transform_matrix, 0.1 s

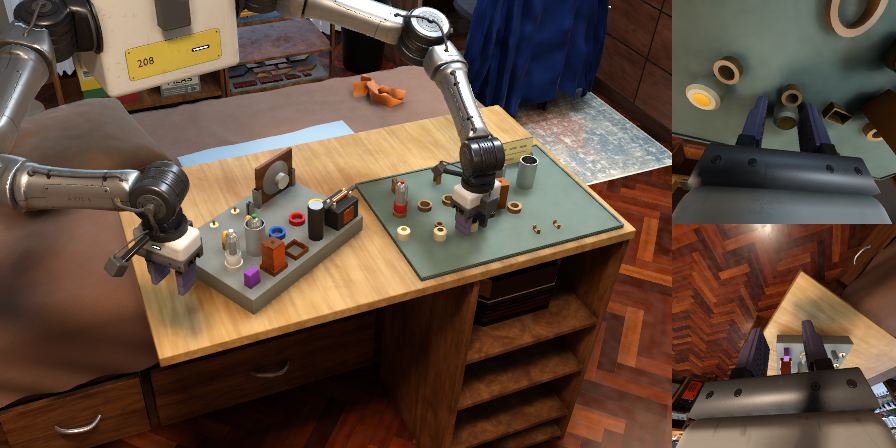R 579 -236 979, 0 0 -100, -87 -49 0, 42. L 573 442 804, 0 0 -100, -5 100 0, 40. Base. Camera 1488 -525 1829, -65 43 -62, 55 84 1
right matrix: 0.494 -0.869 0.000 0.579 -0.869 -0.494 -0.002 -0.236 0.001 0.001 -1.000 0.979; gripper: 0.042
left matrix: -0.999 -0.050 0.002 0.573 -0.050 0.999 0.003 0.442 -0.002 0.003 -1.000 0.804; gripper: 0.040
base: 0.000 0.000 0.000

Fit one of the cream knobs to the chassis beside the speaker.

left matrix: -0.999 -0.051 0.002 0.573 -0.051 0.999 0.003 0.442 -0.003 0.003 -1.000 0.805; gripper: 0.000
